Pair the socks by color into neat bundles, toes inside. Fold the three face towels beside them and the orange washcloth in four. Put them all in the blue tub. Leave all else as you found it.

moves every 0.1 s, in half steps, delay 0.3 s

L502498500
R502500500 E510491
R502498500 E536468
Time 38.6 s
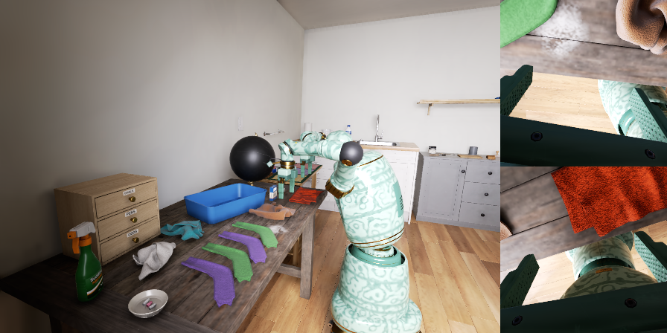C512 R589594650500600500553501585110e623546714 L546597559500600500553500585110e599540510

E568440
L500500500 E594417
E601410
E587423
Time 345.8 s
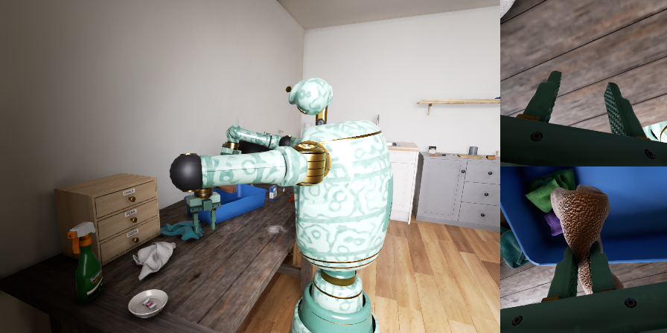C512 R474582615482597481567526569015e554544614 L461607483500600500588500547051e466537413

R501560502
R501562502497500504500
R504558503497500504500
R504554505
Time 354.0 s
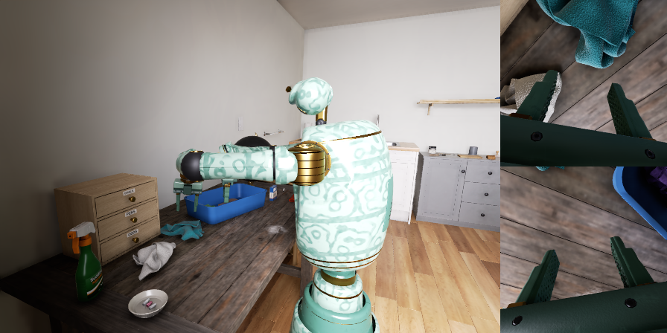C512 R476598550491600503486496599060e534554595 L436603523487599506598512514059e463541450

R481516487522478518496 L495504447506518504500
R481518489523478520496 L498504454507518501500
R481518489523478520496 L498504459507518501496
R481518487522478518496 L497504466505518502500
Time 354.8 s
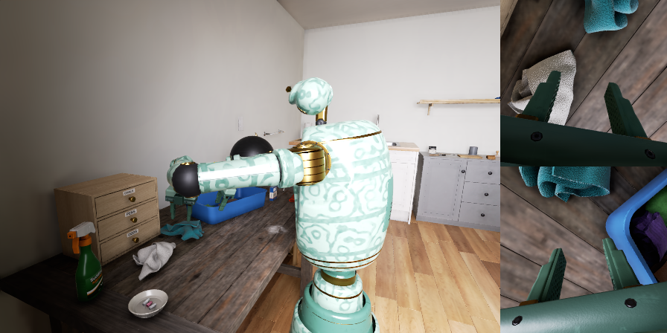C512 R467605545462589526463459584042e531562587 L434606504487597519598515489052e464546424

R480522496528488509500
R481524498530488508500
R480524501529488506496
R479524501529488506500
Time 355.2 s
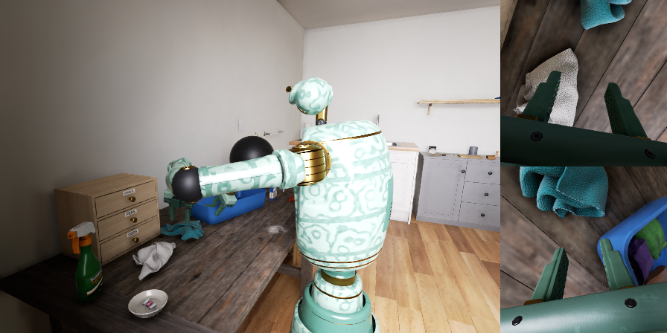C512 R463610543449578536458440568038e530566583 L434606502488597523597517481052e464547422

R477526502528488509500
R475528503528488509500
R482522504522492505500
R494510501
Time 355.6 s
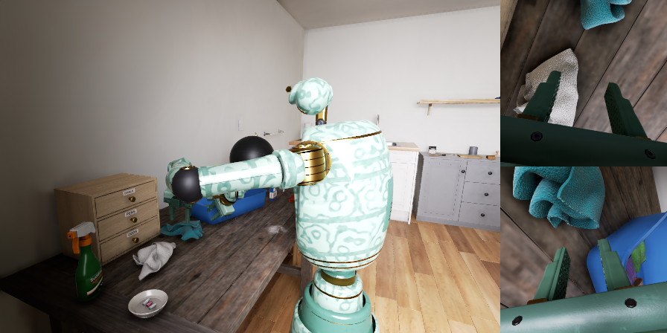C512 R458616544442566548456425549034e528568576 L434606502488597523597517481052e464547422

hold
hold
R500500500500500500500
hold
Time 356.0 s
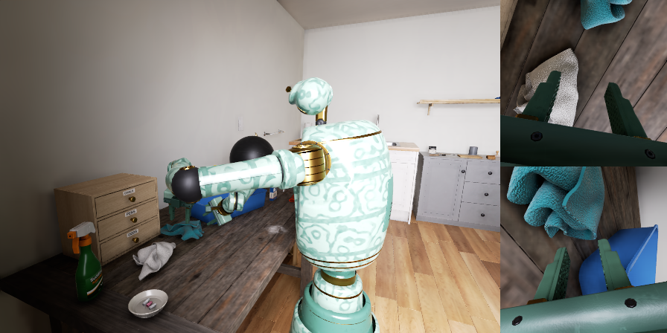C512 R455620544438557553456418537034e527569573 L434606502488597523597517481052e464547422

hold
R490508511500500500497
R480518523
R475520527
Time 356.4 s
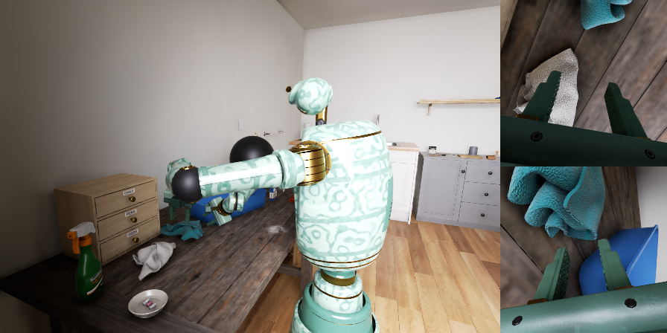C512 R455620544438557553456418537034e527569573 L434606502488597523597517481052e464547422

R476518525
R477514522
R478510519
R480506518
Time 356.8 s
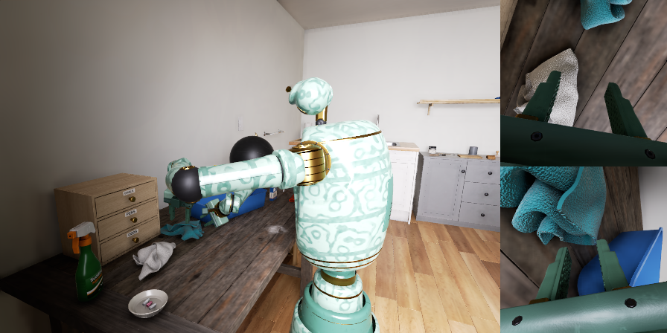C512 R449624550438557553456418537031e527569573 L434606502488597523597517481052e464547422

R480504518
R480502518
R481502516
R483500515
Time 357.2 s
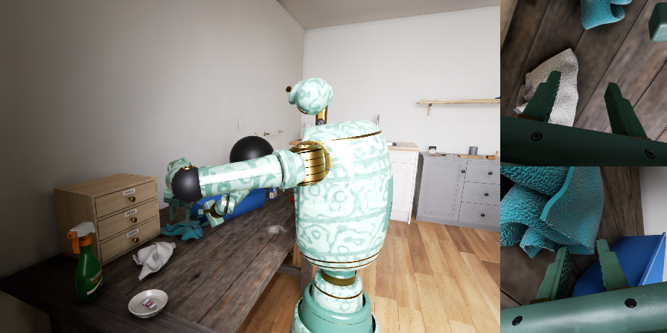C512 R444626554438557553456418537031e526568572 L434606502488597523597517481052e464547422

R482500513
R484500512
R485498511
R490498507
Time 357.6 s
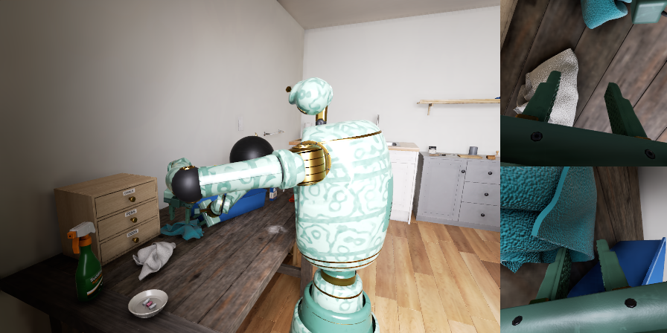C512 R440627557438558553456418537031e525568571 L434606502488597523597517481052e464547422

hold
hold
hold
hold
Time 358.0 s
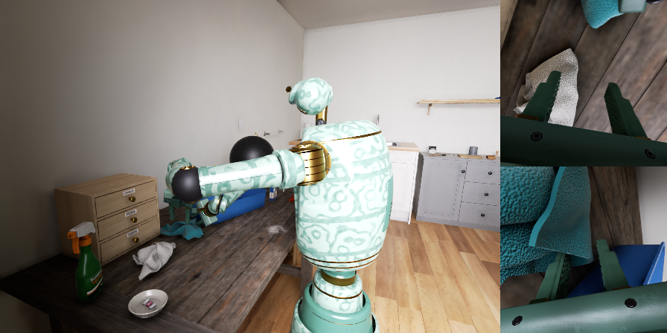C512 R438627559438557553456418537031e525567570 L434606502488597523597517481052e464547422

hold
R503500501
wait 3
R497492499500500500496e495490498
R492486497
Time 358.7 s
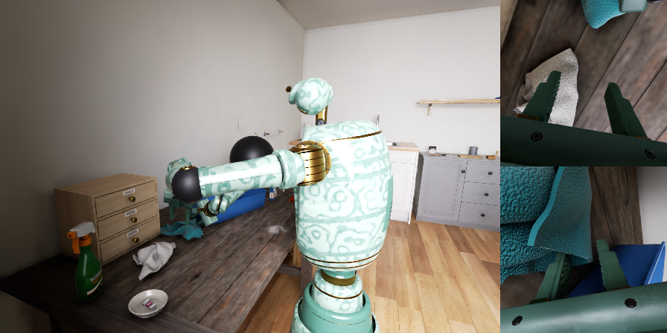C512 R438627559438557553456418537031e525567570 L434606502488597523597517481052e464547422

R491486495500500500496
R495490494
R496490491500500500496
R495492489501500502495
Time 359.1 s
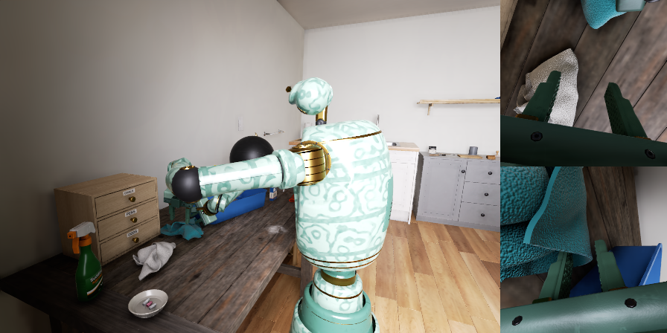C512 R437625558438558553456418537023e524566570 L434606502488597523597517481052e464547422

R496494487501500502497
R498494486500500500500
R497494484
R498496481
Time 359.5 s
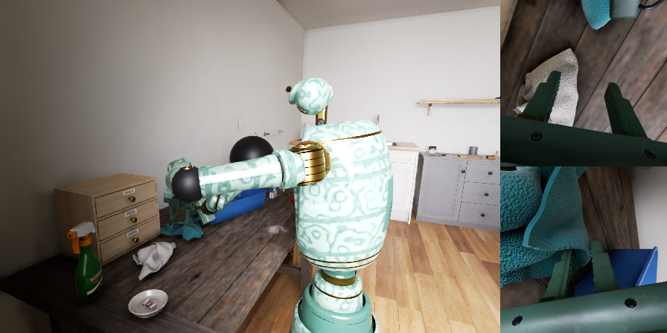C512 R436624556437557553456418537016e523565568 L434606502488597523597517481052e464547422

R499498479
R499498480
R500498487
hold
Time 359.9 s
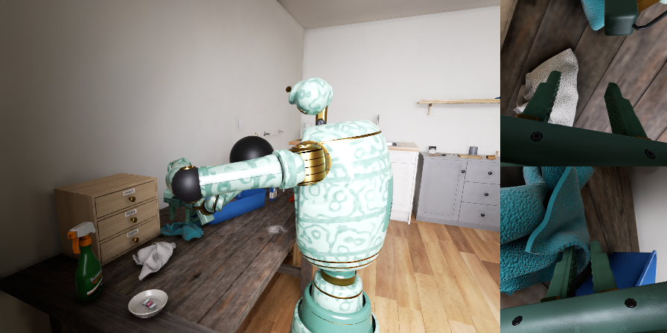C512 R435623552437557553456418537016e522566564 L434606502488597523597517481052e464547422

hold
hold
R498500501500500500496
R497502504
R495504504500500500497
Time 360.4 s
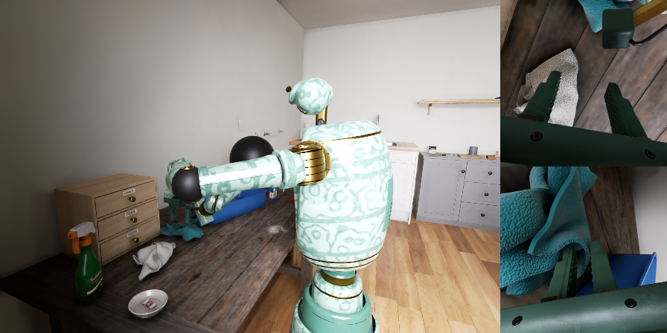C512 R435623551437557553456418537016e522566563 L434606502488597523597517481052e464547422

R495502504
R498500501500500500497
hold
R500500500500500500506
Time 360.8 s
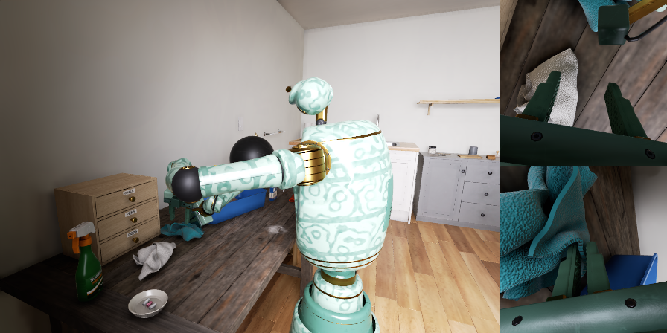C512 R434624552438557553456418537009e522566562 L434606502488597523597517481052e464547422

hold
hold
hold
R502498499
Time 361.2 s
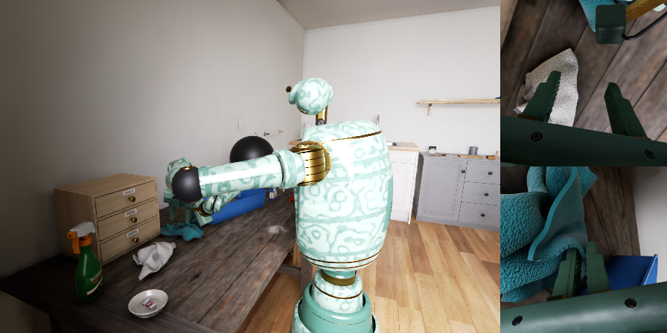C512 R433624552438557553456418537008e522566562 L434606502488597523597517481052e464547422

hold
R502498499500500500503
R500498500500500500503
R500498500500500500497
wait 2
R502500499500500500497
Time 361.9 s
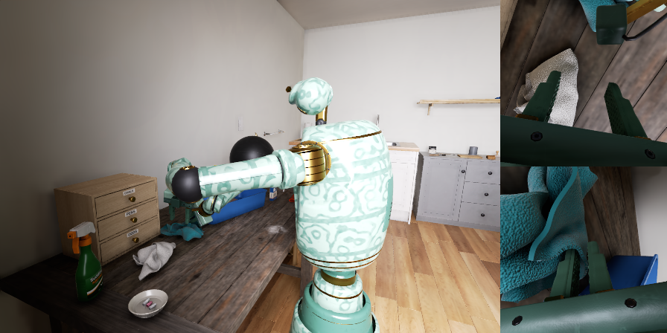C512 R433624552438557553456418537011e522566562 L434606502488597523597517481052e464547422

hold
hold
hold
hold
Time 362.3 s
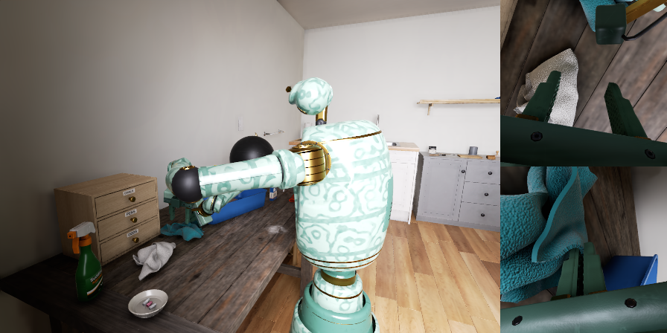C512 R433624551438558553456418537003e522566562 L434606502488597523597517481052e464547422

R500498500501500502505
hold
hold
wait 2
R506484499492506502500
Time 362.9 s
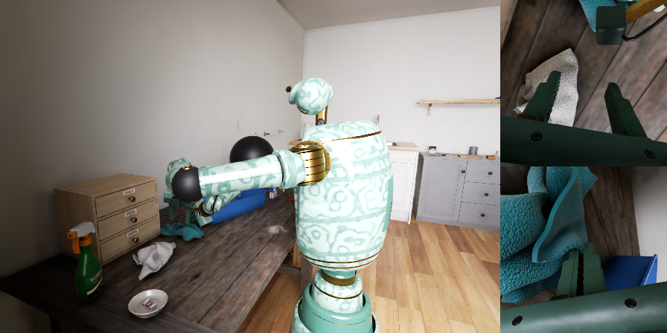C512 R433624551437557553456418537003e522566562 L434606502488597523597517481052e464547422

R510470498482512504500
R513466498480514505500
R513470498481514507500e500484522
R514470498481514507500
R516472497481514507500
